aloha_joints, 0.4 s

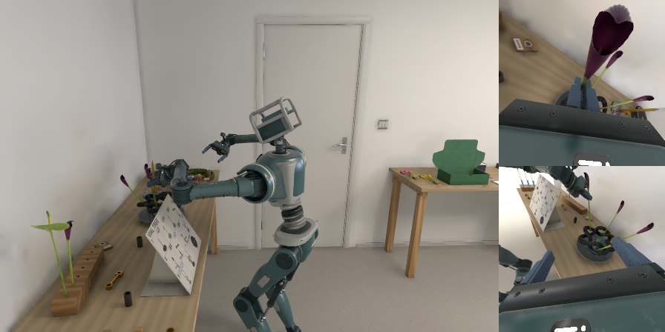R joints 111 50 -117 73 -4 64 -110, 562 -183 329, 11 93 -34, 93 3 37, 110. L joints 87 47 -82 101 32 -78 -73, 639 269 272, 82 27 -50, 52 -73 45, 6. Torso joints 380. Base. Camera -589 1452 837, 46 -85 -28, -88 -48 0
[1.512, 0.819, -1.427, 1.762, 0.551, -1.359, -1.276, 0.06, 1.944, 0.876, -2.041, 1.275, -0.064, 1.124, -1.915, 1.00, 0.380, 0.000, 0.000, 0.000]

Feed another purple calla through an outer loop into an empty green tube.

[1.438, 0.827, -1.434, 1.771, 0.471, -1.297, -1.181, 0.07, 1.944, 0.876, -2.041, 1.274, -0.064, 1.124, -1.915, 1.00, 0.380, 0.000, 0.000, 0.000]
